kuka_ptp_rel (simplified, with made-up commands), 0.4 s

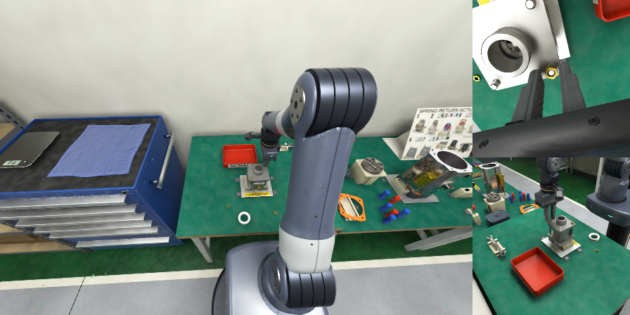R joints 1 35 93 0 52 -92, 491 -4 150, 0 0 -100, 100 2 0, 20. Torso joints 532. Base. Head -3 50. Camera 18 149 753, 64 -3 -77, -5 -100 0

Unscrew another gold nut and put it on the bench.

PTP_REL {A1 0.10, A2 0.48, A3 0.15, A4 0.00, A5 -0.54, A6 0.28}
GRIP(9.5)
